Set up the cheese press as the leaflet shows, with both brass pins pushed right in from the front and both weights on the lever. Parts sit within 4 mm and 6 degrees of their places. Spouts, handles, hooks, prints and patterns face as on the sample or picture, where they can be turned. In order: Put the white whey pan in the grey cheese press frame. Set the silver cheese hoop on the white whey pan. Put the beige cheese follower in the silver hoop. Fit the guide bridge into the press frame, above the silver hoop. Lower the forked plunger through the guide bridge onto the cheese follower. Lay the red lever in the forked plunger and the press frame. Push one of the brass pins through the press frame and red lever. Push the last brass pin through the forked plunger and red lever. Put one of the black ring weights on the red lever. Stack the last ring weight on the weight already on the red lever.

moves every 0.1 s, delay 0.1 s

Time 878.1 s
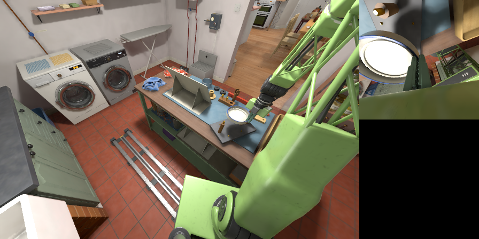C551 R604649364486598489560499420003e591483324

hold
hold
hold
R500510500501500500500
R500522501502500500500
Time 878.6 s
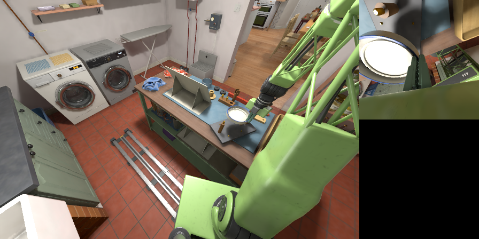C551 R604649364486598489560499420003e592484326

R500532502
R500539500
R500543500
R500542500
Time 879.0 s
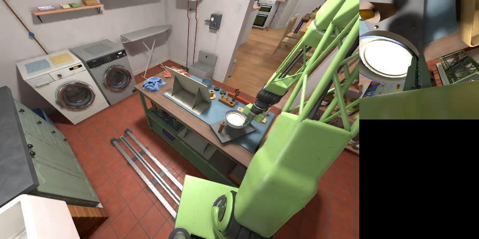C551 R604665364486599490560500420003e599494340

R500535499
R500528500
R500519500
R500512501
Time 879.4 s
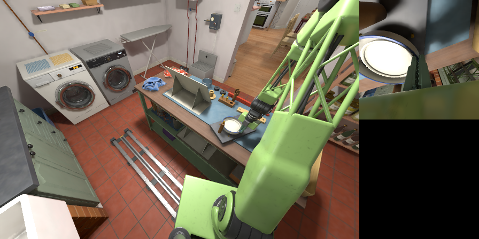C551 R604680364486599490560500420003e604504351

R500508500
R500507500
R500504500
hold
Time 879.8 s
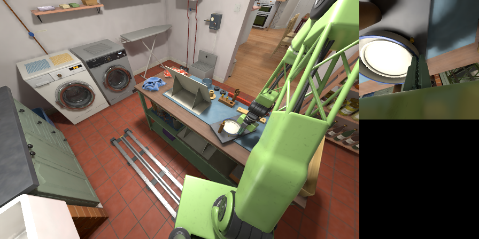C551 R604684364486599490560500420002e605507354

hold
hold
R500501500500500500510
R500501500500500500506
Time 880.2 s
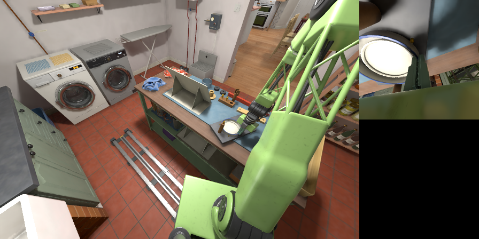C551 R604684364486599491560501420002e605507354

hold
hold
R500498500
R500488500
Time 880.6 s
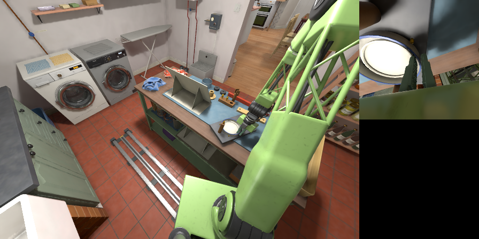C551 R604684364486599491560501420012e605507354

R499475501
R499465508500498500500
R498463517500495500508
R495468531501494499500
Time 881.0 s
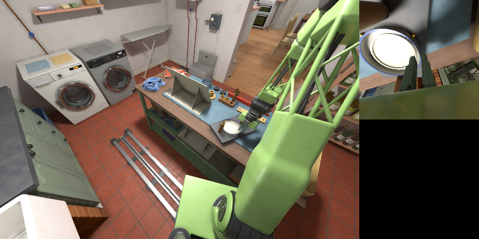C551 R604672367486599490562501421012e598497344

R493476544502493499500
R493485552501493499500
R493489553501494499500
R492490553502494499500
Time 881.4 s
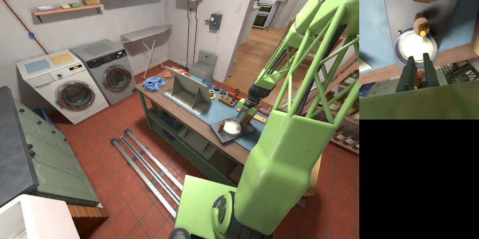C551 R601662386489599490570501428020e590496346

R492490553502493499500
R492491553502493499500
R492491553502493499500
R492491553502494499500
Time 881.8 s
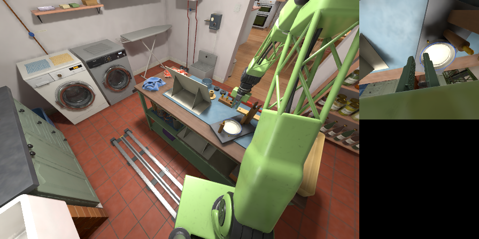C551 R597658410492599492577501436020e584500353

R492494554502494500500
R492496554502493499500
R492497553502493499500
R492499554502494499500
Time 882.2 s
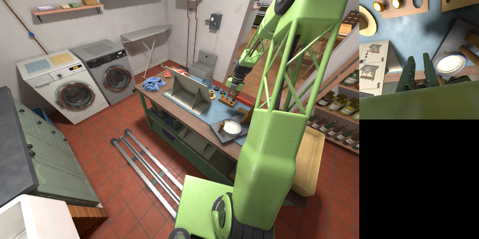C551 R594655434494600493583501444020e580508363

R493501554502494499500
R492503554502493499500
R492505554502493499500
R492508554502493499500
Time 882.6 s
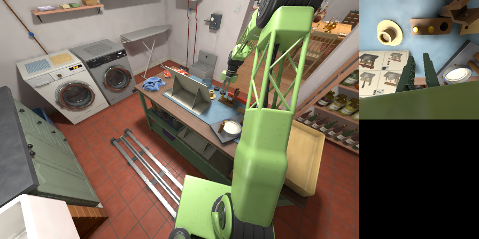C551 R590655458496600494588501453020e577520376

R492508553503494499500
R493508553503494499500
R492508554502493499500
R492510554502493499500
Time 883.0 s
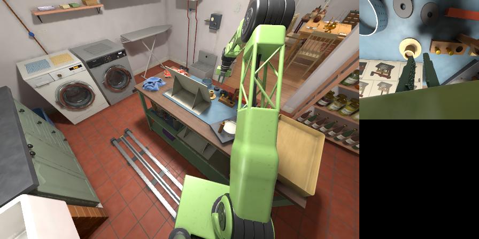C551 R587658482498600497593501462020e574536389

R493511553502493499500
R493512551502494499500
R493514548502494499500
R495516535502495499500
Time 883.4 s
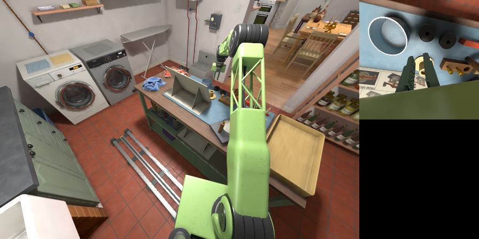C551 R583663505499600498596500472020e572557402

R497516521502497500500
R499509510
R500503504501499500500
hold
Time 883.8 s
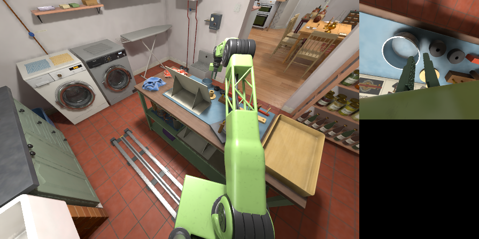C551 R582668514500600500597500476020e571564406

R500500499500500500500
R501502499
R500511500
R500520500
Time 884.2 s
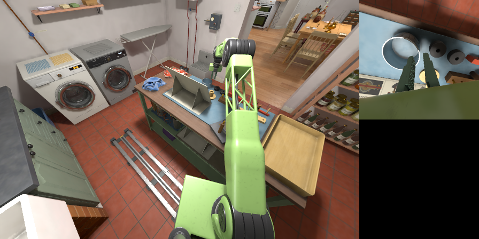C551 R582669513500600500597500476020e571565406

R500524500
R500522499
R500521500
R500520500
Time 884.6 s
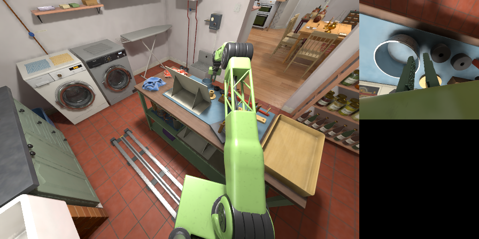C551 R582679513500600500597500476020e571570408

R500512500
hold
hold
R500500500500500500480
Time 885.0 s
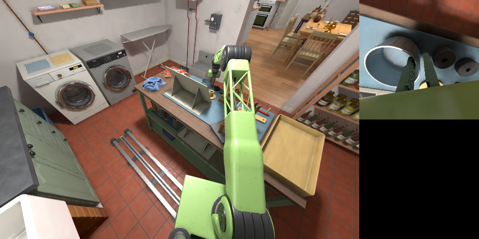C551 R582683513500600500597500476020e571572409

R500500500
hold
hold
hold
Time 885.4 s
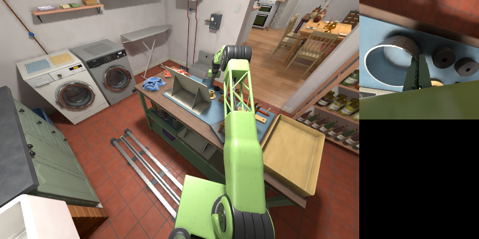C551 R582683513500600500597500476003e571572409

hold
hold
hold
R500489500
R500477498
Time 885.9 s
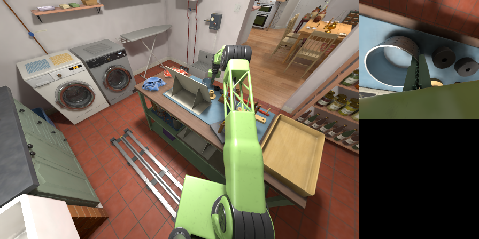C551 R582682513500600500597500476003e571571408

R501470489500495500500
R503470477500490500500
R505470467500488500500
R506471459500486500500
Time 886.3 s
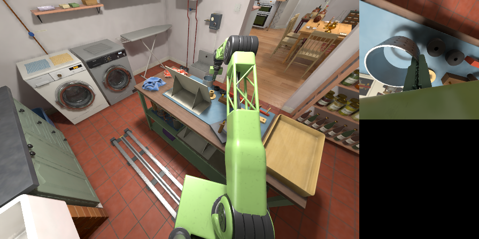C551 R583669504500600500599500489003e572554401

R507474456499485500500
R507474455499485500500
R506475455499485501500
R505475455499485501500
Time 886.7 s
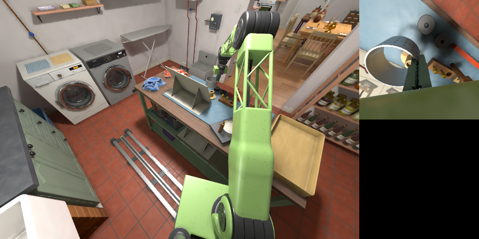C551 R586657484500600500599500512003e573533387

R506476455499485500500
R507477454499486500500
R507481453499486500500
R507485452499485500500
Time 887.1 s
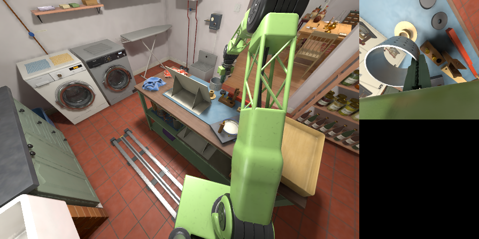C551 R589648464501600500594499534003e574515372

R507490451499485500500
R507494450499485501500
R507500449499485501500
R507505449499485500500
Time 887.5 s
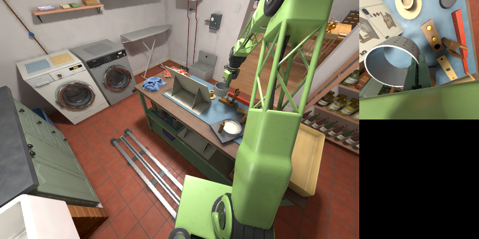C551 R592645441500600500583500555003e576503359

R507509451500485500500
R507512452499485500500
R507515451499486500500
R507516452499486500500
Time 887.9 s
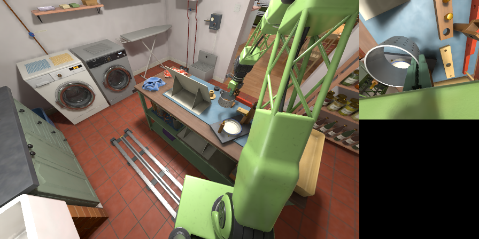C551 R595651419501600500569499573003e579497350

R507517452499485500500
R507518454499485501500
R506519456499486501500
R506520460500487500500
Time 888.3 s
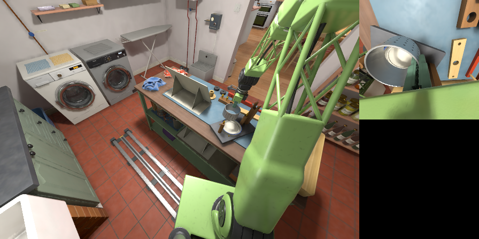C551 R599659399500600500550500586003e583494346

R504519471500489500500
R502516483499493500500
R501509493499497500500
hold
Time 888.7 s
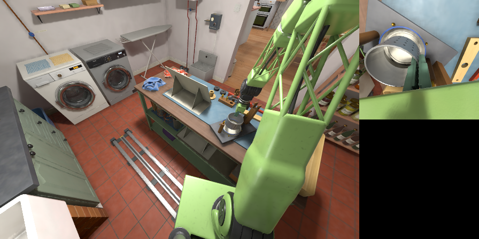C551 R600666390500600500540500592003e586496347

R500499499
hold
R500501500
R500508500
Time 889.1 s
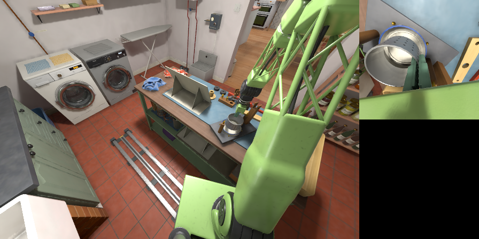C551 R600666390500600500540500592003e586496348

R499516501
R499518501
R500515500500499500500
R500512500
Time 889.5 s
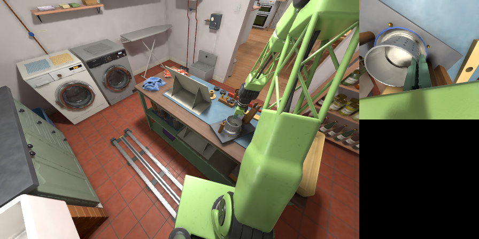C551 R600673390500600500539500592003e588501354

R500510500
R500505500
hold
hold
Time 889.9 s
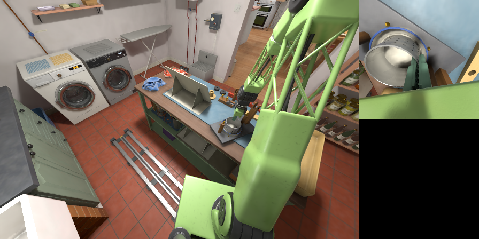C551 R600676390500600500539500592003e589503356

R500501500500500500512
hold
hold
hold
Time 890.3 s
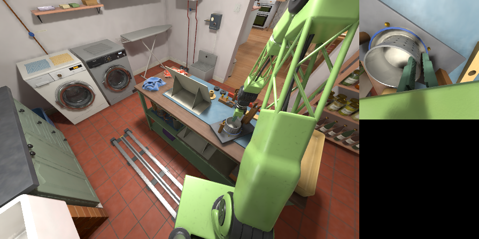C551 R600676390500600500539500592018e589503356

R500498500
R500488500
R499476500
R498467504
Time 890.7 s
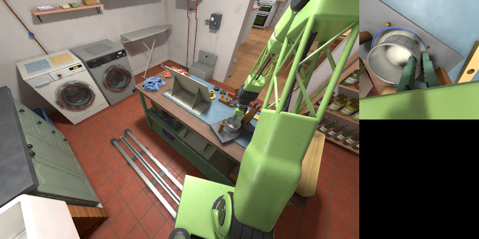C551 R600671390500600500539500592018e587499351

R496465512500499502540
R492472527501498503540
R487482542501497504540
R484493550501497504535
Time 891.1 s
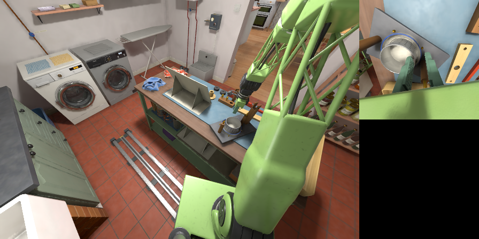C551 R596659402496600501536501593041e583495347

R484499551502498504500
R484502551502498504500
R484503552502497504500
R484503551502497504500
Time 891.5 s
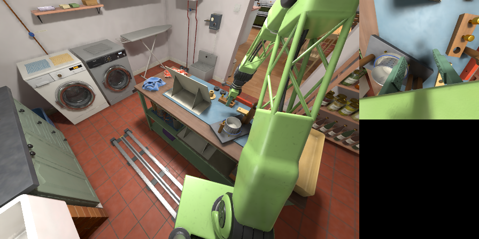C551 R589659424490600502533501595063e580502357

R485502551502497504500
R484503552502498504500
R484503552502498504500
R485503551502497504500
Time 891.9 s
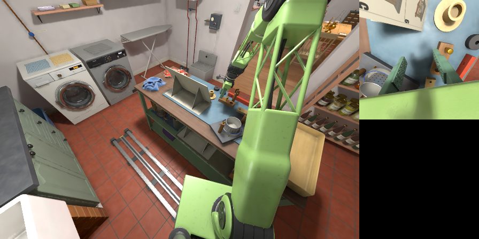C551 R581660447484599504529501596063e577512368

R485504550502497504500
R485507549502498504500
R486509546502498504500
R490512534
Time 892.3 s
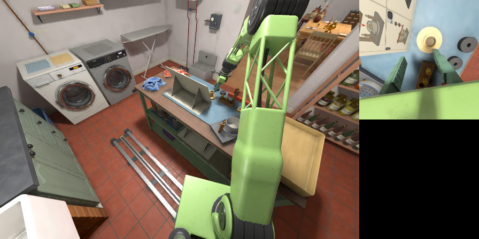C551 R575662469478598505525501597063e575524380

R493513520501499502500
R497508509
hold
R500499500
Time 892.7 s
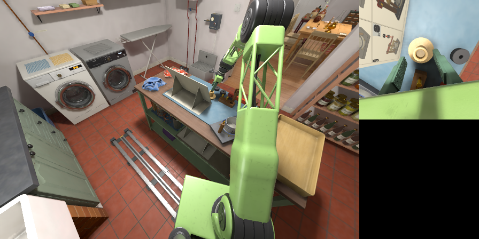C551 R573666474477597505524500597063e575529384

hold
R500502500
R500508500
R500515500501500500500
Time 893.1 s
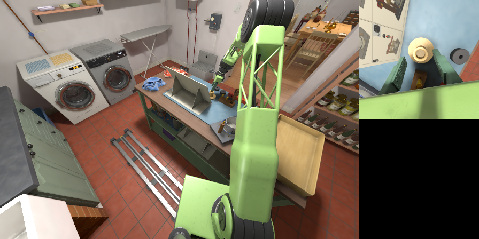C551 R573667475477597506524500597063e575530385

R500519501
R500519500
R500520500
R500519500
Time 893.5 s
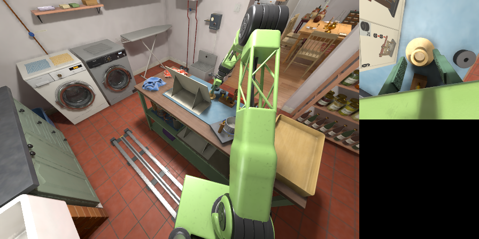C551 R573676475477597506524499597063e576534388

R500517500
R500515500
R500509500
hold
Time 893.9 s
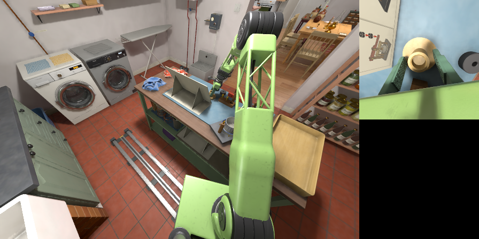C551 R573682475477597506524500597063e576538391

hold
R500499500500500500470
hold
hold
hold
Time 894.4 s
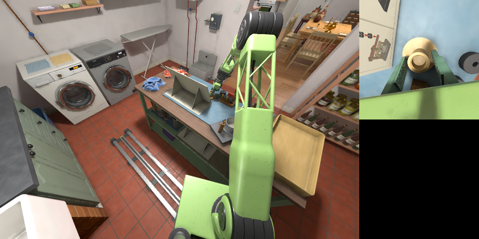C551 R573682475477597506524499597043e576538391

hold
hold
hold
hold
R500489500
